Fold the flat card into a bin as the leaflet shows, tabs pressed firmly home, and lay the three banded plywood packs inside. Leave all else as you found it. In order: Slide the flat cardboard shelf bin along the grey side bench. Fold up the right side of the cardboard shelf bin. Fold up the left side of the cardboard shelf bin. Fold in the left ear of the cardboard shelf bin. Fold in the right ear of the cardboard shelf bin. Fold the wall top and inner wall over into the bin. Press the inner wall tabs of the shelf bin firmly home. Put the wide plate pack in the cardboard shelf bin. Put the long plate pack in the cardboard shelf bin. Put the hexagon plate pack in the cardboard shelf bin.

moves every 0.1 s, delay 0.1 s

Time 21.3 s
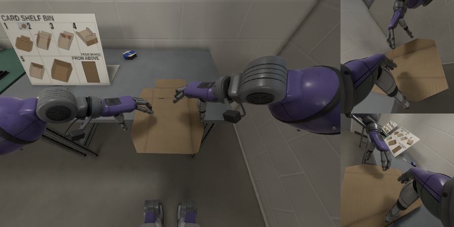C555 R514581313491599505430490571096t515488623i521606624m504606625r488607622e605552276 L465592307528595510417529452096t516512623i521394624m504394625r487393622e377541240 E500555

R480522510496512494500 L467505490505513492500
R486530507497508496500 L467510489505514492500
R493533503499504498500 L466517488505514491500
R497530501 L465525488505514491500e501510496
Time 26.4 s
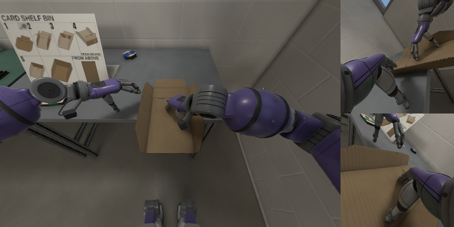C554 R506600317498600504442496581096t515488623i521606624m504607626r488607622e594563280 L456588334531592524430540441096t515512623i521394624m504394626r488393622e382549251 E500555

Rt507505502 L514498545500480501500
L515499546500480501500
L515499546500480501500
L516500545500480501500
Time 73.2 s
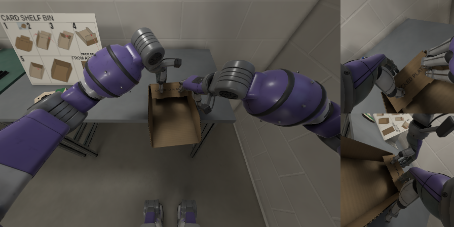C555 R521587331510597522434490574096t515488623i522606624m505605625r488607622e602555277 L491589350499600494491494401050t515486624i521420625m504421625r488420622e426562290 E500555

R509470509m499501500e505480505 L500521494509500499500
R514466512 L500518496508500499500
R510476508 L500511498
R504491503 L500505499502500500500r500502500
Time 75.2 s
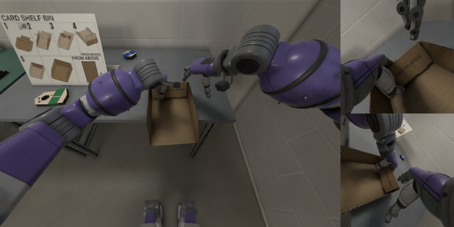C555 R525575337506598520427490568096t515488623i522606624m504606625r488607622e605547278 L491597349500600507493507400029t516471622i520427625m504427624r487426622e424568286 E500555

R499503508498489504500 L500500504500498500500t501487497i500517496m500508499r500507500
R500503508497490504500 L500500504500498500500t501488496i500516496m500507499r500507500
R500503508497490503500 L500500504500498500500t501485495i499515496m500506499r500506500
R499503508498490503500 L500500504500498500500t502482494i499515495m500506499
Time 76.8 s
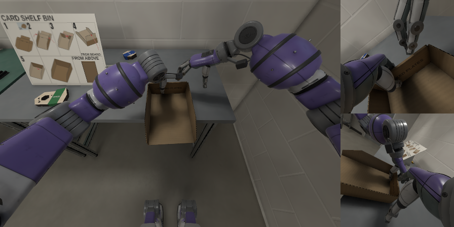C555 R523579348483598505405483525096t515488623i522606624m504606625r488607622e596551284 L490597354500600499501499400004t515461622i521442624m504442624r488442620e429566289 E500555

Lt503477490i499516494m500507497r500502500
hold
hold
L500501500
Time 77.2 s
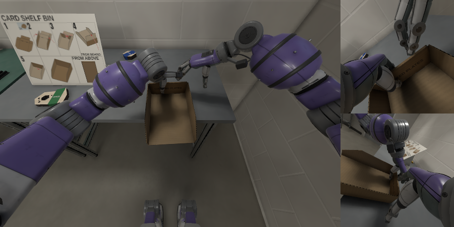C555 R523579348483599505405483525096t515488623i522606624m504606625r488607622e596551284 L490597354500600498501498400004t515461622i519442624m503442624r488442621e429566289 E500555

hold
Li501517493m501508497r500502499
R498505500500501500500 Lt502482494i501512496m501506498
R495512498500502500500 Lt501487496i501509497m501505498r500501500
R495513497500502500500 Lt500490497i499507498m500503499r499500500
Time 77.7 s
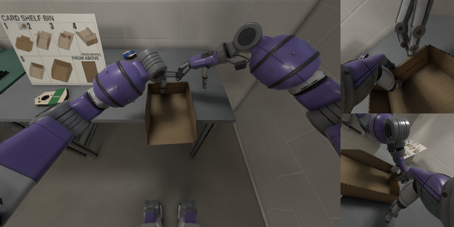C555 R522581348484599505405483527096t515488623i522606624m504606625r488607622e596552284 L490597354500600498501498400004t515462623i521442625m504443624r488443621e429566289 E500555

R498507498 Lt500492497i499506498
Lt500493498i499505498
Lt500494498
Lt500495499m500502499
Li500504499r501500500
Lt500495499
R499503501 Lt500496498r500499501
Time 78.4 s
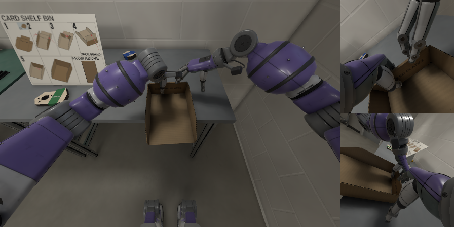C555 R522583348484599505405483528096t515488623i522606624m504606625r488607622e597553283 L490597354500600498501498400006t515463624i521442625m504442624r488443621e429566289 E500555

R499509501
R501515499 Li500504499
R504517497 Lt500496499i500503499r500501500
R505521496
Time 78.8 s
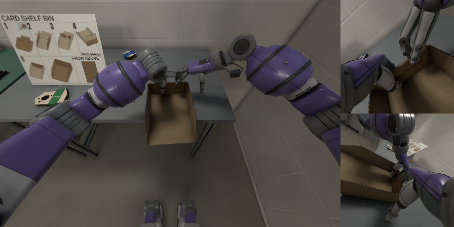C554 R522586348482598507406480528096t515488623i522606624m504610623r488607622e597555282 L490597354500600498502498400006t515463623i521442625m504442624r487442622e429566289 E500555

R503521497m500495503
R502520497m500492504
R501519497m501489505 Li500504499
R501519497m501486506
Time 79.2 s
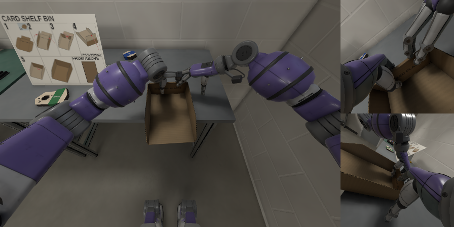C554 R523588348478597509407476528096t515488623i522606624m503616622r488607622e598556280 L490597354500600498502498400006t515463623i521441625m504442624r487442622e429566289 E500555

R501520497m501483506
R500520497m501480506
R499521497m501477507
Rm501474507
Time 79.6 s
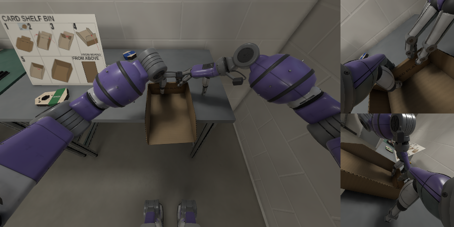C554 R524588348477597510407475528096t515488623i522606624m504618622r488607622e599557279 L490597354500600498502498400006t515463623i521441625m504442624r487442622e429566290 E500555

R499522498m501472507
R498522498m501470506
R499523497m500468506
Rm500466506
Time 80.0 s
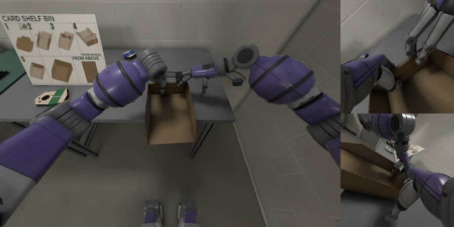C554 R524588348476596510408474527096t515488623i522606624m504616622r488607622e599557279 L490597354500600498502498400006t515463623i521441625m504442624r487442622e429566290 E500555

Rm500465505
Rm501463505
Rm501462505
hold
R500517498
R498507499m500462504
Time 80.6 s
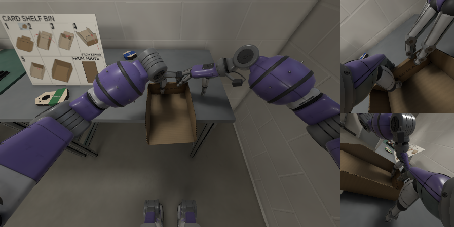C554 R523588348475596510408473527096t515488623i522606624m504615623r488607622e599557279 L490597354500600498501498400006t515463623i521441625m504442624r487442622e429566290 E500555

R497496500494499491500
R497488500 Lr500501500
R506478499496500494500m501474499 L501500505
R517463498498501497500m500505500 L501500515i500504499
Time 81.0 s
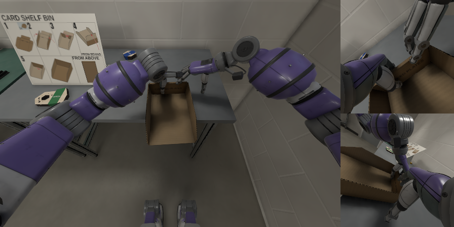C555 R522583347481598506406480527090t515488623i522606624m504581627r488607622e598553282 L490597354500600498501498400006t515463624i521442625m504443624r487443622e429566289 E500555

R532463491500504499500m500524499 L501501527500501500500t501495499r500501500
R542479480501508501500m500526499 L502501537501502500500
R549491473501510503500m500517498e542488454 L503500543501502500500e520484514
R549496470501510503500m500508499 L503500543
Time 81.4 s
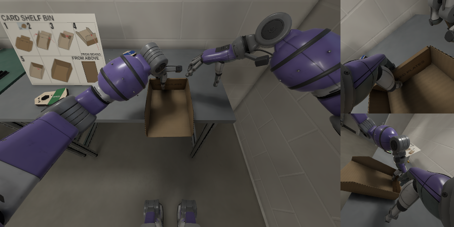C555 R537571341481598508409479535096t515488623i522606624m504602626r488607622e611547270 L491597366500600498500498400006t515464624i521443625m504443624r487443622e436561294 E500555

R548497471501510503500 L502501543501502500500t500493498m501502499r500501499
R549497470501510503500 L502501545
R548497470501510504500 L502500539501501500500
R548497470502511504500 L502500533501501500500
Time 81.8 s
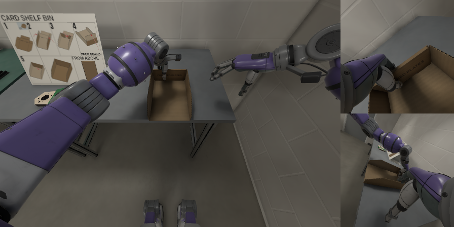C555 R558569329478597514416474548096t515488623i522606624m504607626r488607622e625537246 L492597384500600497497497400006t515464624i521443625m504443624r487444621e450552300 E500555

R548497470502510503500 L501500522501501500500
R547496471501510503500e501446451 L500501509
R548496471501511503500e495457454
R550496471502511504500e493473454
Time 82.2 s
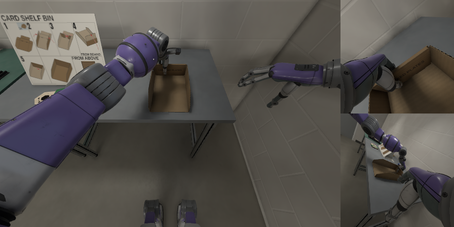C555 R581567315476595521427468561096t515488623i522606624m504607626r488607622e627514223 L492597392500600498496498400006t515464624i521443625m505443624r487444621e457547301 E500555

R539497477501508503500e494488466
R519499488
hold
hold
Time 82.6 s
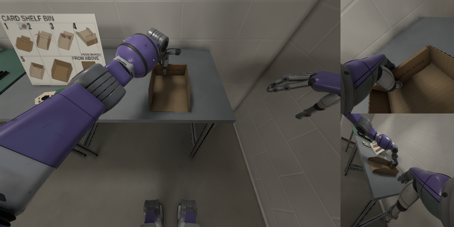C555 R591567309475594524433465566096t515488623i522606624m504607626r488607622e625511214 L492597392500600498496498400006t515464624i521443625m505443624r487444621e457548301 E500555

R500501501500500500500
hold
R500500500 Lt501494498r500500501
E509494
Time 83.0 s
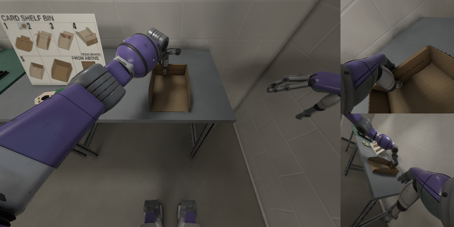C555 R591567310475594524433465566096t515488623i522606624m504607626r488607622e625511214 L492597392500600498496498400006t515464624i521443625m505443624r487444621e457548301 E500555

E532477
Lr500502499 E563454
E587436
E591433
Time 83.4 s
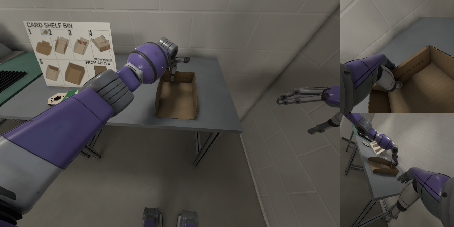C546 R605569287481594529448465578096t515488623i522606624m504607626r488607622e618514186 L525600388500600498476498403006t515464624i521443625m505443624r487444622e472550306 E512546

E571448
hold
hold
hold
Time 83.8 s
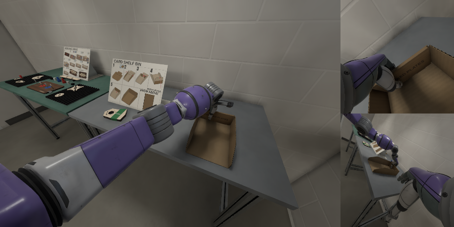C536 R615573259488594533468465588096t515488623i522606624m504607626r488607622e605518158 L561604376499600498454498411006t515464624i521443625m505443624r487444621e491554309 E525536

hold
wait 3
L500499500t500497500i500502500m500501500r501500500
Lt500501500i500501500m500501500r500501500
Li500499500m500499500r500499500
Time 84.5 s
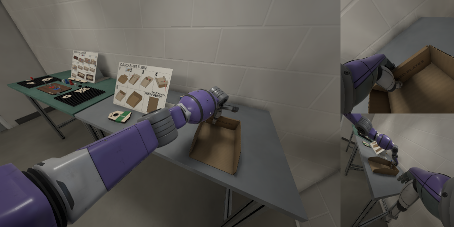C536 R616573258488594533469465588096t515488623i522606624m504607626r488607622e604518157 L563603375499600498453498412007t515464624i521443625m505443624r488444622e492554309 E526536

L500499500t500501500i500498500m500498500r499498500
Lt500502500i500497500m500497500r500497500
L500498500t500502500i500497500m500497500r500496500
L500492500t500509500i500491500m500491501r500491500
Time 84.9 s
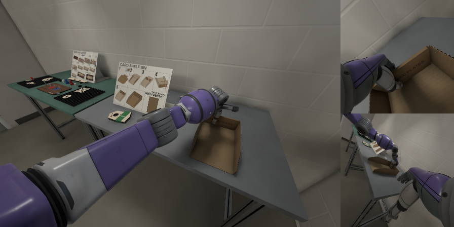C536 R616573258488594533469465588096t515488623i522606624m504607626r488607622e604518157 L563603375499600498453498412011t515467624i521440625m505441624r487442622e492554309 E526536

L500483500t500514500i500486500m500486501r500486500
L500471500t500518500i500482500m500482501r500482500
L498462500t500519500i500481500m500482500r500480500
L489461499t500519500i500481500m500480500r501485501
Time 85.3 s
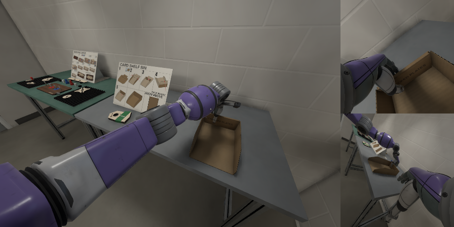C536 R616573258488594533469465588096t515488623i522606624m504607626r488607622e604518157 L563594376499600499453498412042t515482624i521424625m504425625r487425622e490550311 E526536

L477467499500500501500t500519500i500482500m500481500r501483500e472495514
L462482498501499501500t500517500i499485500m500481500r500480500e458505517
L451495497501499502500t500514499i500486499m500485500r500485499
L446503496500499502500t500509499r500490499
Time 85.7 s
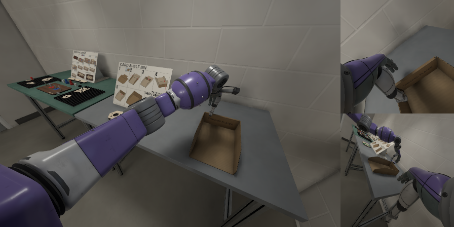C536 R616573258488594533469465588096t515488623i522606624m504607626r488607622e604518157 L548582375498600501453500411093t515507624i521400625m504399626r487399622e474552317 E526536

L446503496500498502500r500495499
L446503496500498502500
L446503496500499502500r500498500
L445503496500499502500
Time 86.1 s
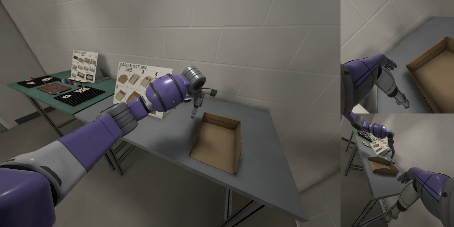C536 R616573258488594533469465588096t515488623i522606624m504607626r488607622e604518157 L528583373496600502455500410096t515511623i521395625m504395626r488395621e452557318 E526536

L446503497500499502500
L445503498500498502500e452499491
L445503499500498502500e452496489
L447502501501499502500
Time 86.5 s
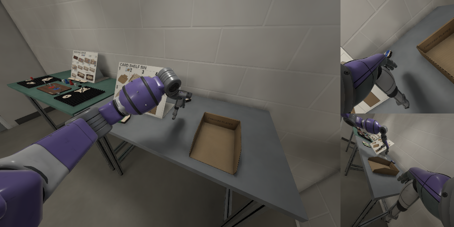C536 R616573258488594533469465588096t515488623i522606624m504607626r488607622e604518157 L505584372493600503457500410096t515511623i521395625m504395626r488394621e431558314 E526536

L447503503501499503500
L446502505
L446502507500498502500
L447502509501498502500
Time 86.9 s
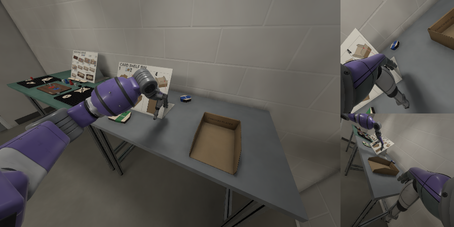C536 R616573258488594533469465588096t515488623i522606624m504607626r488607622e604518157 L481585373490599504459500409096t515511623i521395625m504395626r488394621e414555307 E526536

L449502511501498502500
L448502513501498502500
L448502515501499502500e476484484
L448502516502499503500
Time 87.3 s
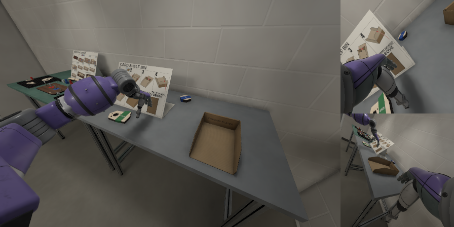C536 R616573258488594533469465588096t515488623i522606624m504607626r488607622e604518157 L459586378487599506461500408096t515511623i521395625m504395626r488394621e403549299 E526536

L449502517502498502500
L450503516501498502500
L449502517501498502500
L450503516502498502500
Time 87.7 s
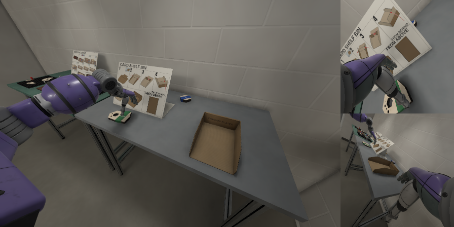C536 R616573258488594533469465588096t515488623i522606624m504607626r488607622e604518157 L437587385484598507463501407096t515511623i521395625m504395626r488394621e397545295 E526536

L450505516502498502500
L463521512501499502500
L478535508
L491527503
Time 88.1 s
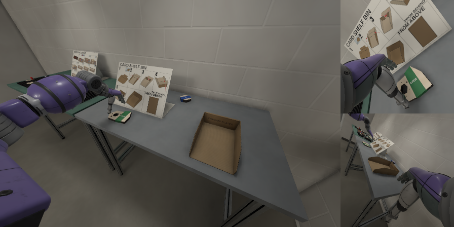C536 R616573258488594533469465588096t515488623i522606624m504607626r488607622e604518157 L419593391482598508465501406096t515511623i521395625m504395625r488394621e396546294 E526536

L498509501
L500501500
hold
L500502500
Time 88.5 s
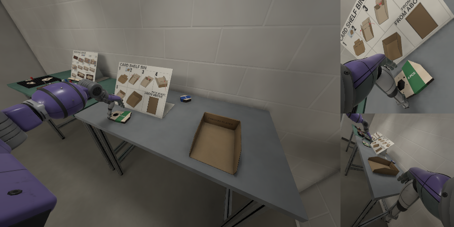C536 R616573258488594533469465588096t515488623i522606624m504607626r488607622e604518157 L418597391481598509465502406096t515511623i521395625m504395625r488394621e396547294 E526536

L499510499
L498519498
L498520499
L499517500
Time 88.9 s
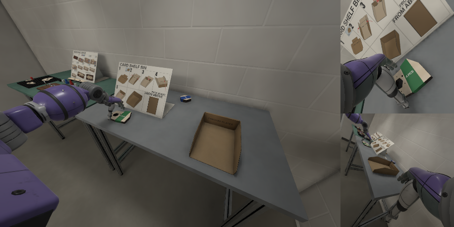C536 R616573258488594533469465588096t515488623i522606624m504607626r488607622e604518157 L417603391481598508465501406096t515511623i521395625m504395625r488394621e397549293 E526536

L500509500
hold
hold
hold
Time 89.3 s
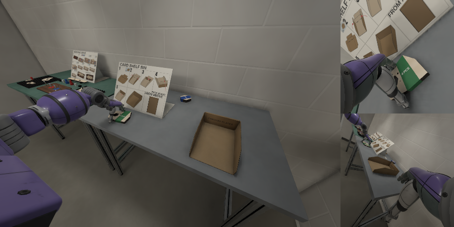C536 R616573258488594533469465588096t515488623i522606624m504607626r488607622e604518157 L417606391481598509465501406096t515511623i521395625m504395625r488394621e397550294 E526536

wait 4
L500499500t500491501i500505501m500504500r500505500
hold
Li500506501m500504500r500505500
Lt500495500i500505500m500505500r500505500
Lt500495500r500505500
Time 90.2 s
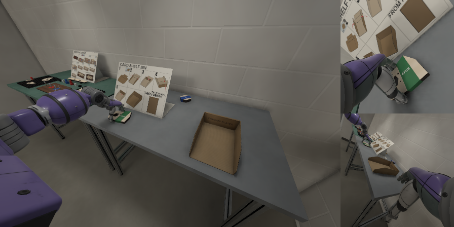C536 R616573258488594533469465588096t515488623i522606624m504607626r488607622e604518157 L417606391481598509465502406087t515502624i521401626m504399625r488399621e397549294 E526536

Lt500495500i500504500m500505500r500505500
Lt500499500i500498500m500505500r500505500
Lm500505500r500506500
Lt500498500i500501500m499500500r500504500
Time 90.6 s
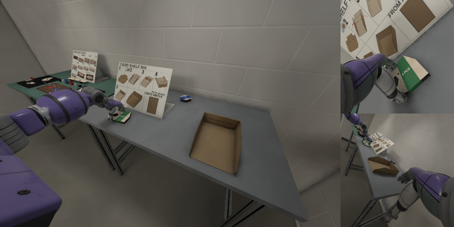C536 R616573258488594533469465588096t515488623i522606624m504607626r488607622e604518157 L417606391481598509465502406082t515500624i521402625m504404625r488406621e397549294 E526536

Lt500485501i499508501m500502500
Lt501472499i499515501m500505500r500503500
Lt501463497i499519501m500509500r500505500
Lt501466496m500510499r500506500
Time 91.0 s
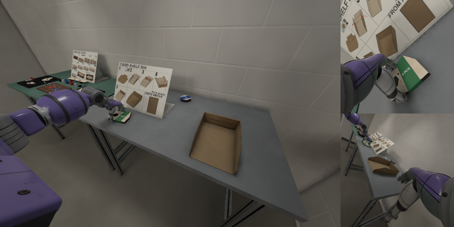C536 R616573258488594533469465588096t515488623i522606624m504607626r488607622e604518157 L417606391481598509465501406078t515497625i521404625m504404625r487409621e397549294 E526536

Lt501466496i500520501m500511499
L500495500r500503501
L500485500r500501501
L503472499r500499500
L508462497r500501500
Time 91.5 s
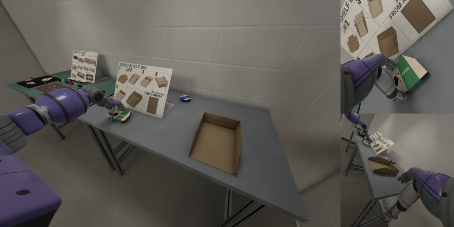C536 R616573258488594533469465588096t515488623i522606624m504607626r488607622e604518157 L417602391481598509465501406078t515497625i521404625m504404625r487410622e396547293 E526536

L521465494
L538479490500501500500
L550490488500502500500e506502506
L554494486e509504509
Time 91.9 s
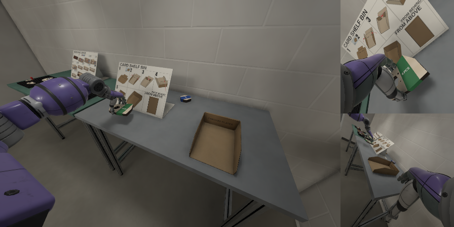C536 R616573258488594533469465588096t515488623i522606624m504607626r488607622e604518157 L429590388481598509464502407078t515496625i521404625m504404625r487410621e397546294 E526536

L556495485500502500500
L554495486
L555495486
L555495486499502499500
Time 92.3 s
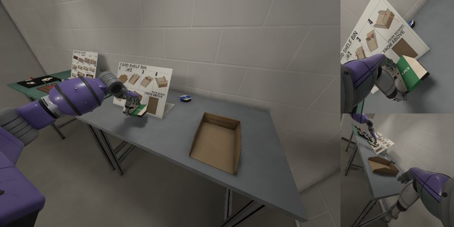C536 R616573258488594533469465588096t515488623i522606624m504607626r488607622e604518157 L453587382481598510462502407078t515496625i521404625m504404625r487410621e404551300 E526536

L554495486
L556495485500502500500
L554495486500502500500e532509518
L555494486500502500500e536507518
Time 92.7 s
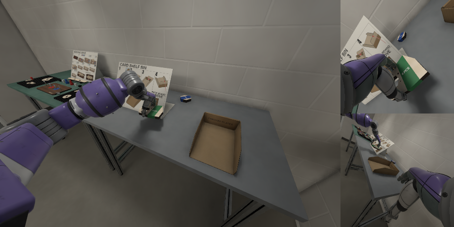C536 R616573258488594533469465588096t515488623i522606624m504607626r488607622e604518157 L476585376482598510460502408078t515496625i521404625m504404625r487410621e416556308 E526536

L555494485500502500500e539506517
L555495485500502500500e541506515
L554495486e543504513
L555495486500502500500e546503512
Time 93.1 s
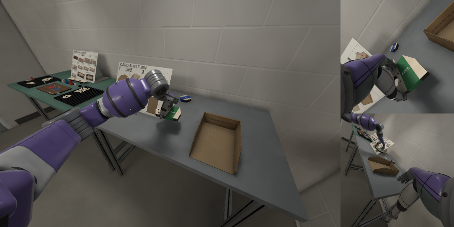C536 R616573258488594533469465588096t515488623i522606624m504607626r488607622e604518157 L500583370482598510458502409078t515496625i521404625m504404625r487410621e434558315 E526536

L554495486e546501509
L555495485500502500500e548499507
L554494486e547496504
L555495485500502499500
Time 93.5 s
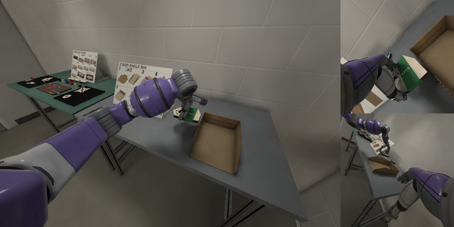C536 R616573258488594533469465588096t515488623i522606624m504607626r488607622e604518157 L523581364482598510456501410078t515496625i521404625m504404625r487410621e454558318 E526536

L555494485
L554495486501502500500
L551499487501502500500
L547506487t500467496i499521501r501500500
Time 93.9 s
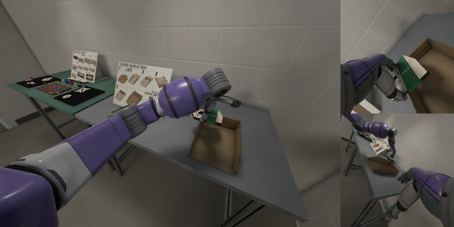C536 R616573258488594533469465588096t515488623i522606624m504607626r488607622e604518157 L547579358482598511453502412078t515496625i521404625m504404625r487410621e476555316 E526536

L533508491500501499500
L515505496
L502501500
hold
